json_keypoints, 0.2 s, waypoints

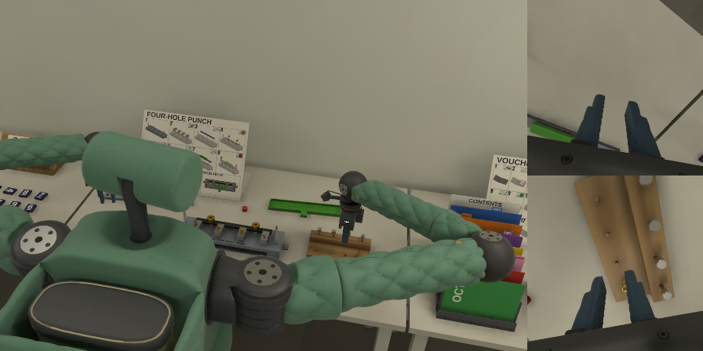R 690 -396 97, -1 0 -100, 100 -6 -1, 24. L 603 392 173, 0 0 -100, -34 94 -1, 26. Base. Camera -670 -395 1296, 79 16 -59, 21 -98 2
{"right": {"points": [691.2, -395.7, 216.7, 668.5, -394.4, 96.9, 712.1, -397.1, 96.5]}, "left": {"points": [602.5, 392.8, 293.5, 595.2, 413.6, 173.3, 610.7, 370.8, 173.6]}, "base": [0.0, 0.0, 0.000]}

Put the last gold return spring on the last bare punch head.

{"right": {"points": [692.7, -444.0, 186.7, 671.7, -438.8, 66.7, 713.9, -450.0, 66.7]}, "left": {"points": [602.9, 393.0, 292.3, 595.3, 414.2, 172.2, 610.4, 371.3, 172.3]}, "base": [0.0, -0.1, -0.001]}
